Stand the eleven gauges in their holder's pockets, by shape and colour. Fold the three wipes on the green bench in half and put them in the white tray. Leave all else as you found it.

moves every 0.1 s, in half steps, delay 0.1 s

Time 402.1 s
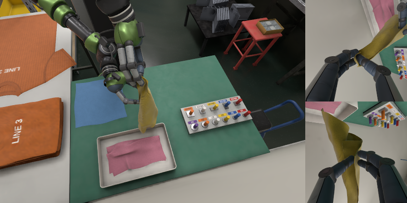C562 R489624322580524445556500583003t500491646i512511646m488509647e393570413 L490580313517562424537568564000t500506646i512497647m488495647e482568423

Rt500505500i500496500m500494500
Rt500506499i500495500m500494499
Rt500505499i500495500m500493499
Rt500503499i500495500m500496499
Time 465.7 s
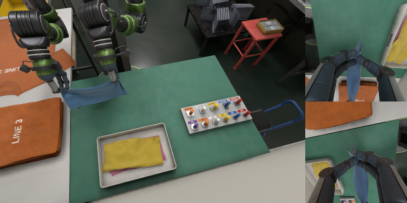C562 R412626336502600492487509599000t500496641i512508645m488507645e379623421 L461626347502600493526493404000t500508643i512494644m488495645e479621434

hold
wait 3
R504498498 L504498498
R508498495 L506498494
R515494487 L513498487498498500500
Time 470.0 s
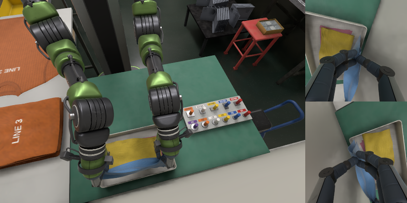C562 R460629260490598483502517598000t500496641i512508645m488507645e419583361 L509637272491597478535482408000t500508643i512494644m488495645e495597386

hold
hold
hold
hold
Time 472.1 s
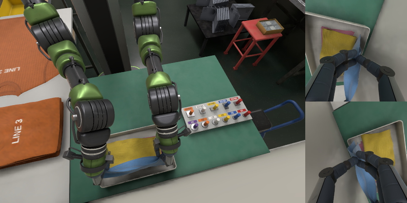C562 R459633262490598483502517598000t500496641i512508645m488507645e418585362 L508640274491597478535482408000t500508643i512494644m488495645e494599388

R493528517502498498500 L495520518504502498500
R492526521504498498500 L494520520504502496500
R492526523504498496500 L494520520504502496500
R492524525504498496500 L494520520504502496500
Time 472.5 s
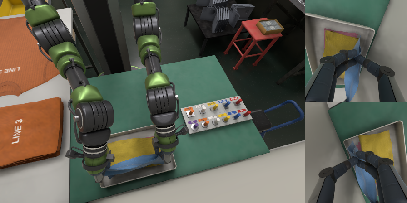C562 R459638264491598485501516599000t500496641i512508645m488507645e417588363 L508643276492598480534484408000t500508643i512494644m488495645e494600390

R492524527504498496500 L494520520504500496500
R492524527504498498500 L494520520504500496500
R492524527504498498500 L495520518504502496500
R492524527504498498500 L495520518506502496500
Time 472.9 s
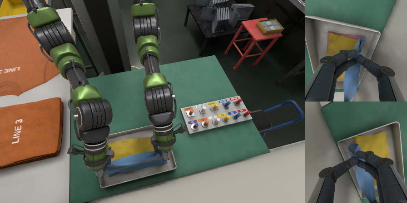C562 R458642267493599487500513599000t500496641i512508645m488507645e415592366 L507647279494598482534485407000t500508643i512494644m488495645e493602392

R492522525504498496500 L495520518
R492524527504498496500 L494520520506502498500
R492522525504498496500 L494522520504502496500
R492524527 L494520520504502496500
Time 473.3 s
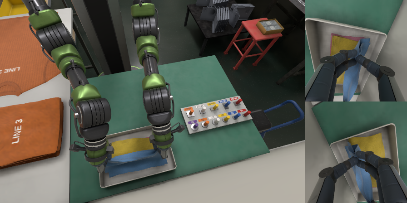C562 R457646272495599489499511599000t500496641i512508645m488507645e413596369 L506651282495599486532488406000t500508643i512494644m488495645e492603393

R492522527504498498500 L494522520504500496500
R492524527504496498500 L494520520504500496500
R492524527504496496500 L494520520504502498500
R492524525 L495520518504502496500
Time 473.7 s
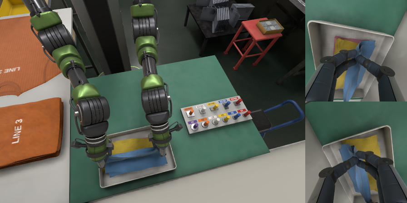C562 R456650276496600491498509600000t500496641i512508645m488507645e411599372 L506654285497599488532489406000t500508643i512494644m488495645e491604395

R492524525504498496500 L495520518504502496500
R492524525 L495522518506502496500
R492524525504498498500 L494520520
R492524527504498498500 L497520518504500498500
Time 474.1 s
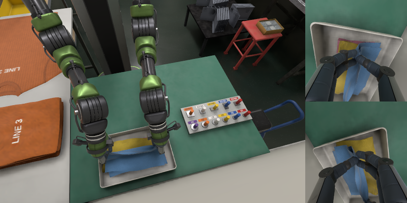C562 R455653279498600493497507600000t500496641i512508645m488507645e410601374 L505657287499600490531491405000t500508643i512494644m488495645e491605396

R494520526504498498500 L497518518504500498500
R494520524504498498500 L497518516504502496500
R494518522 L495516516
R494516520502498496500 L495514514
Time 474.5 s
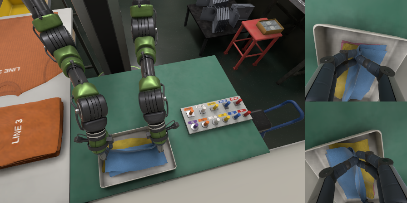C562 R454657283499600495496505600000t500496641i512508645m488507645e408604377 L505661290500600493530493405000t500508643i512494644m488495645e490606397

R495514516 L497512512502500498500
R495512514502498498500 L497508510502500498500
R495508510 L497506508
R497504508
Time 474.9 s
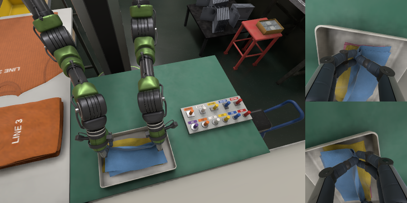C562 R453660286500600497495503600000t500496641i512508645m488507645e406606379 L504663292501600494529494405000t500508643i512494644m488495645e490607398

hold
L500500504
hold
hold
hold
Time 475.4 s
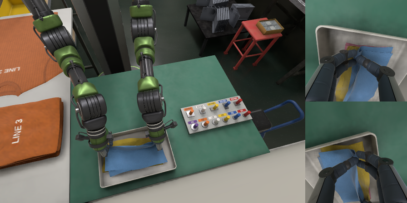C562 R453661286500600497495503600000t500496641i512508645m488507645e406606379 L504664292501600495529494405000t500508643i512494644m488495645e490607399

Li500506498
Rt500503499i500495498m500496498 Lt500497498i500501499m500503498
Rt500492502i500505500m500506500 Lt500506501i500492501m500492500
Rt500483504i500512502m500513502 Lt500513503i500486502m500485502
Rt500482504i500513502m500514502 Lt500514503i500486502m500484502
Rt500488502m500510501 Lt500509502m500490501
Rt500496501m500504500
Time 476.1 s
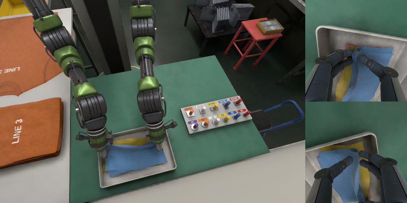C562 R453661286500600497495503600017t500482645i512517646m488517646e406606379 L504664292501600495529494405018t500518645i512483646m488483646e490607399

Li500499500m500499500
hold
L500496502
R498498504 L498496504
R497496508 L497494508
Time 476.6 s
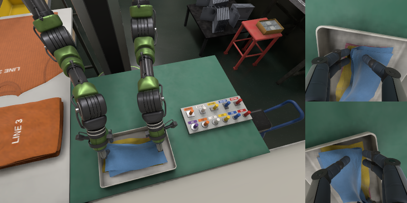C562 R453661286500600497495503600026t500478646i512521647m488521646e406606379 L504663292501600494529494405026t500522646i512479646m488479646e490607399

R497494510 L497494512
R497492512 L497494516
R497490514 L495494518
R497488516 L494492520
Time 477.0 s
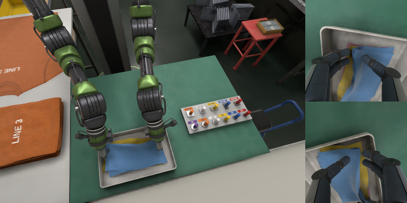C562 R453660287500600497495503600026t500478646i512521647m488521646e406607380 L504663294501600494529494405026t500522646i512479646m488479646e490608400

R495488516 L494490522
R495484516 L494486524
R493482517 L494484526
R493476517 L494480526
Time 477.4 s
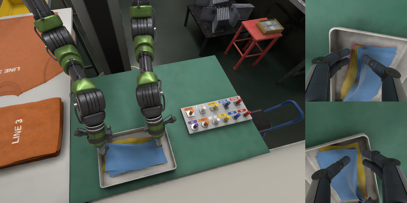C562 R452658290500600497495503600026t500478646i512521647m488521646e405608382 L503662297501600494529494405026t500522646i512479646m488479646e489610403

R493472517 L496474526502500500500
R493464513 L496466524
R495458512 L498458522
R495454512498500498500 L499448518
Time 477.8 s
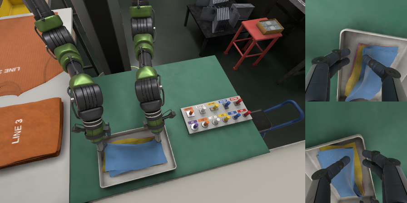C562 R451654292500600497495503600026t500478646i512521647m488521646e404609384 L502658300501600495529495405026t500522646i512479646m488479646e489612406

R493450509 L499440516500498500500
R493446508 L499434514
R494446506498500500500 L499432512
R496448504 L499434510
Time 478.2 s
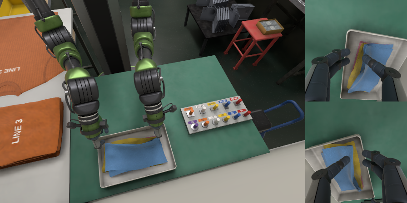C562 R450645293501600496495504600026t500478646i512521647m488521646e404610384 L502647303501600495530495405026t500522646i512479646m488479646e489612407

R496454504 L500440506
R498462502 L500450504
R498470502 L500462502
L500476502
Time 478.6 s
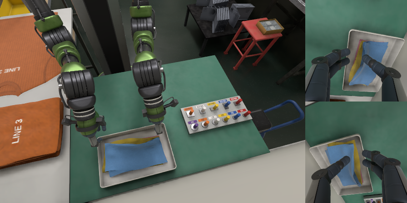C562 R450639293501600495495505600026t500478646i512521647m488521646e404609384 L502640303501600495530495405026t500522646i512479646m488479646e489611406

hold
hold
hold
hold
hold
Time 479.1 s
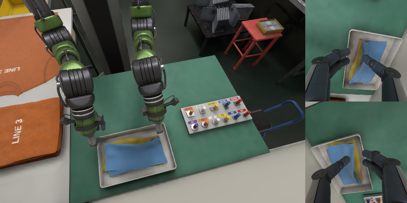C562 R450638293501600495495505600026t500478646i512521647m488521646e404609383 L502638303501600495530495405026t500522646i512479646m488479646e489611405

hold
R500498500
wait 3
R500500498498502498500t500505500i500495500m500496500 L498500500500498502500t500504500i500496500m500496500
R500502494498502496500m500495500 L496502498t500513500i500487500m500487500
R503506488497502492500t500505500i500495500 L495506492496498506500t500515500i500485500m500485500
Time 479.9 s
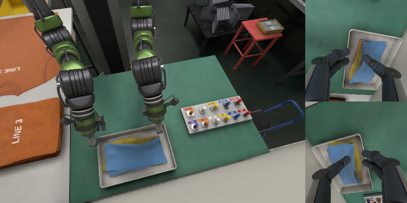C562 R450638293501600495495505600022t500480646i512519647m488519646e404609383 L502638303501600495530495405030t500524646i512477647m488477646e489611405

R504508480497502488500t500505500i500494500m500495500 L491510485493498509500
R506512470495502484500t500501500i500499500m500499500 L489516481491498513500
R507514462493502481500t500506498i500495499m500496499 L488520475489498517500
R509518459492504479500t500501500i500498500m500498500 L486522473488498519500
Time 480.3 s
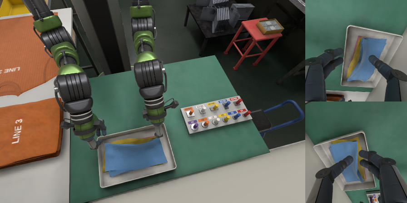C562 R451640288509599493497508600012t500485645i512514647m488515646e403608382 L501640300495599491532493405056t500537646i512464646m488464646e490611404

R509520457492504477500t500504499i500496499m500497499 L486524469486498521500
R510520455492504475500t500507497i500494498m500495498 L484526469486498521500
R512520453492504475500t500499500i500501500m500500501 L484528469484498521500
R512520453492504475500t500497501i500502501m500501501 L484528469484498521500
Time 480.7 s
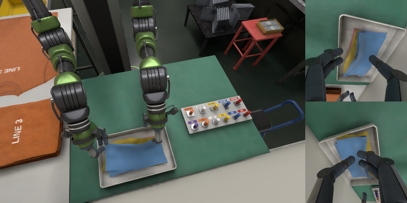C562 R454643281521597489500512599002t500491643i512509645m488511645e402608380 L498644295484597484534491406057t500537646i512464646m488464646e491611404

R510520453492504475500 L486530469484498521500
R512522455490504473500 L488534471486496521500
R510526455490504475500 L488536473486496521500
R509530459492504475500 L490538477486496521500
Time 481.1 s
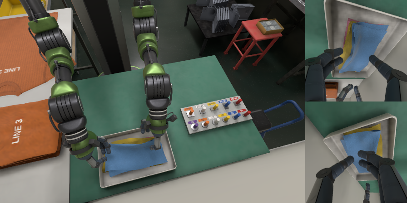C562 R456646274532593485503515599008t500487645i512512647m488512646e401607378 L496649290474594478536488408057t500537646i512464646m488464646e492610404

R509534463492504477500 L491540481486498519500
R506540470 L495542482489498513500
R504546476 L497540482
R503548484 L502536476
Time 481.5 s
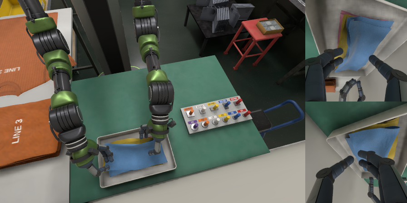C562 R457652268542589481507518598009t500487645i512512647m488512646e400606376 L495656286466590472539486409057t500537646i512464646m488464646e493610404

R501548490 L504530472
R500544496 L506524472
R500538500 L504518476
R500528502 L503510482500500500500
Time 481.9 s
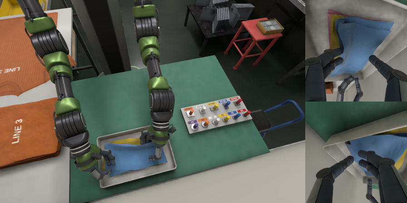C562 R458661266542589480507518598009t500487645i512512647m488512646e401604373 L496661281465589471539485409057t500537646i512464646m488464646e494607399

R500518502 L503506488
R500510502 L503502492
hold
hold
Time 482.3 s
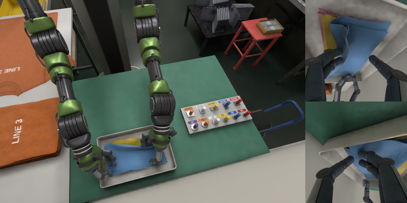C562 R458663266542588480507519598009t500487645i512512647m488512646e401604373 L496662280465589471539485409057t500537646i512464646m488464646e494606397

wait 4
L498500502
L498502502
hold
L500502502
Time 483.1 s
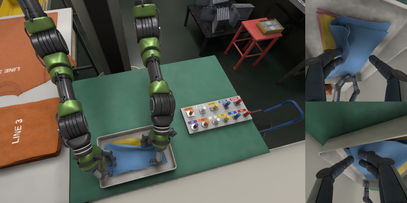C562 R458663266542588480507519598009t500487645i512512647m488512646e401603373 L496662279465589471539485409057t500537646i512464646m488464646e494606397

L500502502
L500504504
hold
L498504504
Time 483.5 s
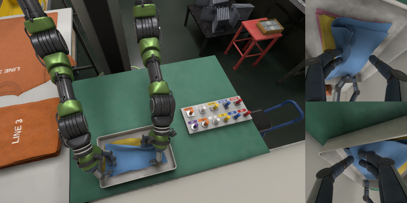C562 R458663266542588480507519598009t500487645i512512647m488512646e401603373 L496663279465589471539485409057t500537646i512464646m488464646e494606397

L498502502
L498502502
L500502502
L500502502
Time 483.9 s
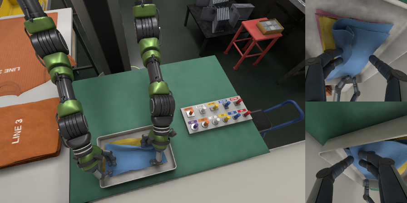C562 R458663266542588480507519598009t500487645i512512647m488512646e401603373 L496664279465589471539485409057t500537646i512464646m488464646e494606397

L500502502
L500502502
L500502502
L500502502
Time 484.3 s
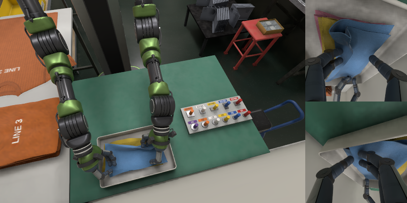C562 R458663266542588480507519598009t500487645i512512647m488512646e401603373 L496665279465589471539485409057t500537646i512464646m488464646e494606397

L500502502
L498502502
L498502502i500499500
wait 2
L500500504
L497502508i500499501
L497502512
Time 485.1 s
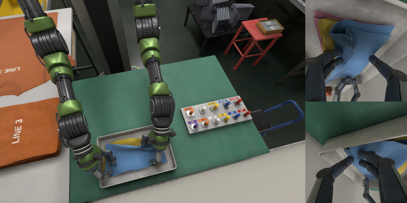C562 R458663266542588480507519598009t500487645i512512647m488512646e401603373 L496665280465589471539485409057t500537646i512464646m488464646e494605397

L497500514
L497500516i500497501
L497502516
L495502516i500495501
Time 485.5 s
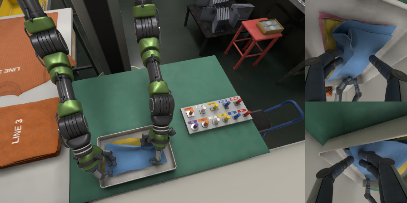C562 R458663266542588480507519598009t500487645i512512647m488512646e401603373 L496665281465589471539485409056t500537646i512466647m488464646e494607398

L495502516
L495502518i500494501
L497502518i500493500
L497502516
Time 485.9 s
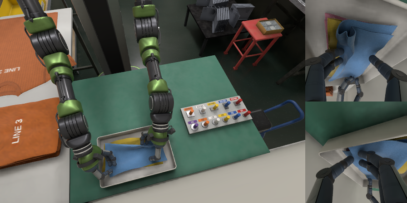C562 R458663266542588480507519598009t500487645i512512647m488512646e401603373 L495665283465589471539485409056t500537646i512466647m488464646e493608401

Li500492500
Li500492501
Li500492501
Li500492501
hold
Li500492501
L500496502
L498494504
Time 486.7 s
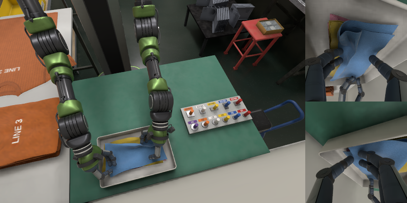C562 R458663266542588480507519598009t500487645i512512647m488512646e401603373 L495665284465589471539485409056t500537646i512464646m488464646e493609402

L498486506i500492501
L500476506
L502466506
L506460506i500504499
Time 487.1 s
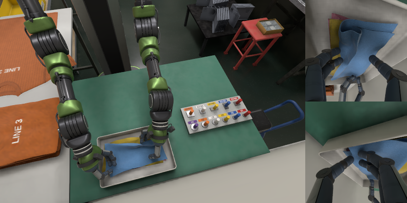C562 R458663266542588480507519598009t500487645i512512647m488512646e401603373 L495663285465589471539485409060t500537646i512457648m488464646e493609403

L511458507i500506499
L515458509i500506499
L517458509
L519458508
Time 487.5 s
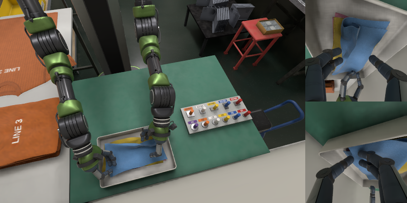C562 R458663266542588480507519598009t500487645i512512647m488512646e401603373 L497657285466589471539485409058t500537646i512462646m488464646e494610403

L521460508
L521462508
L519466508
L515474507
